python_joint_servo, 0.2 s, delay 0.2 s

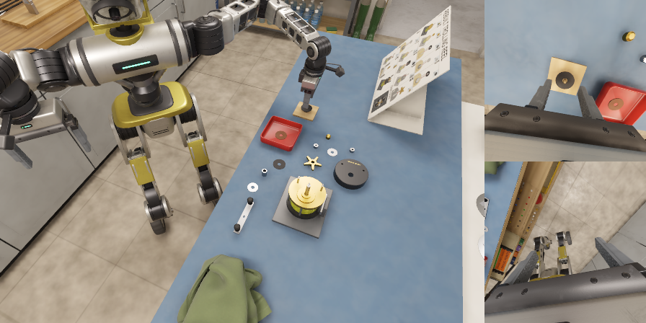R joints 139 53 -109 115 -56 97 -121, 344 -211 309, 0 0 -100, 0 -100 0, 110. L joints 95 127 -103 116 83 -83 34, 161 544 62, 0 0 -100, 70 -71 0, 51. Torso joints 373. Base. Camera 862 25 793, -57 21 -79, 36 93 -2
right.servo_j([2.419, 0.918, -1.902, 1.999, -0.971, 1.699, -2.107])
right.gripper.move(0.110)
left.servo_j([1.654, 2.225, -1.801, 2.020, 1.453, -1.446, 0.586])
left.gripper.move(0.051)
torso.move(0.373)
base.move(0.000, 0.000, 0.000)

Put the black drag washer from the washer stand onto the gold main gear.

right.servo_j([2.420, 0.917, -1.901, 1.998, -0.970, 1.700, -2.107])
left.servo_j([1.662, 2.209, -1.900, 1.996, 1.413, -1.361, 0.592])
